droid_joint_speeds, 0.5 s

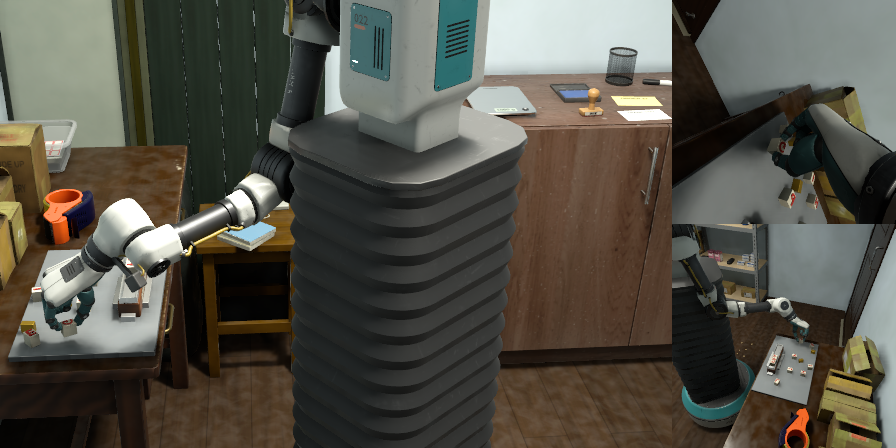R joints 8 2 78 -29 -54 18, 476 -324 806, -8 -34 -94, 97 -24 0, 9, tips 15 29 124, 15 63 125, 6 44 68, -10 40 61, -21 40 55. Torso joints 449. Base. Camera 1103 974 1712, -62 -63 -46, -72 70 1

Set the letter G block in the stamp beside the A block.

[-0.40, 0.45, 0.70, 1.24, 0.05, -1.31, 1.00, -0.001, -0.008, 0.004, -0.001, 0.009, 0.002, 0.000, 0.002, -0.007, 0.000, 0.002, -0.005, -0.001, 0.003, -0.005, 0.000, 0.000, 0.000, 0.000]
